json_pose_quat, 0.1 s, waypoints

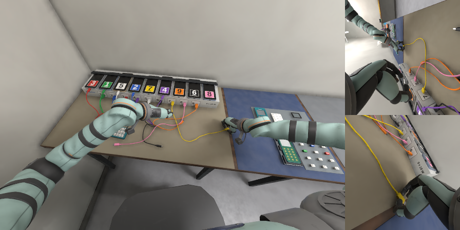R 424 -354 760, 4 -9 -99, 95 32 1, 5, tips 14 23 90, 16 46 91, 5 36 63. L 483 -28 894, 70 -18 -69, 26 97 0, 12, tips 14 -22 90, 14 -57 91, 5 -37 63. Base. Head -9 46. Camera 151 -12 1332, 57 -10 -81, -15 -99 2
{"right": {"position": [0.424, -0.354, 0.760], "rotation": [0.043, 0.583, 0.811, -0.027], "gripper": 0.005, "thumb": [0.014, 0.023, 0.090], "index": [0.016, 0.046, 0.091], "middle": [0.005, 0.036, 0.063]}, "left": {"position": [0.483, -0.028, 0.894], "rotation": [0.389, 0.119, 0.912, -0.049], "gripper": 0.012, "thumb": [0.014, -0.022, 0.090], "index": [0.014, -0.057, 0.091], "middle": [0.005, -0.037, 0.063]}, "base": [0.000, 0.000, 0.000], "head": [-0.149, 0.798]}

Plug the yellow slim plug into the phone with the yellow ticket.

{"right": {"position": [0.422, -0.356, 0.756], "rotation": [0.042, 0.586, 0.809, -0.029], "gripper": 0.000, "thumb": [0.015, 0.031, 0.088], "index": [0.017, 0.040, 0.088], "middle": [0.005, 0.036, 0.060]}, "left": {"position": [0.482, -0.028, 0.894], "rotation": [0.390, 0.118, 0.912, -0.045], "thumb": [0.014, -0.022, 0.091], "index": [0.015, -0.057, 0.091]}, "base": [0.000, 0.000, -0.001], "head": [-0.149, 0.793]}
